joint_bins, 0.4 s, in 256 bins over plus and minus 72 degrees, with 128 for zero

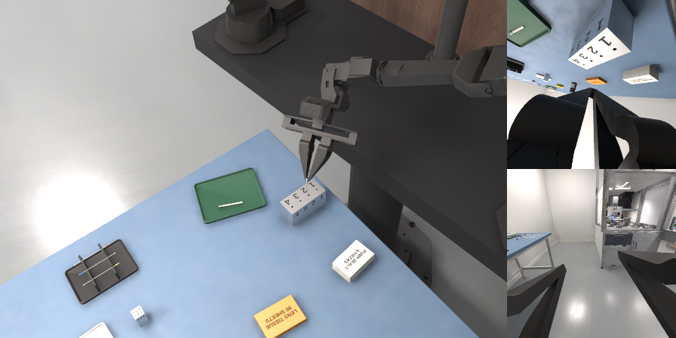R joints -107 -16 142 82 95 38, 196 -707 212, 99 -15 -6, -13 -96 25, 66. L joints 70 29 83 125 -83 -70, 372 96 108, 74 36 -57, -43 90 1, 4. Camera 807 566 952, -34 -52 -78, -76 65 -10

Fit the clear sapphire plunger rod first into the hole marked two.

128 128 128 128 128 128 255 128 128 128 129 128 125 0
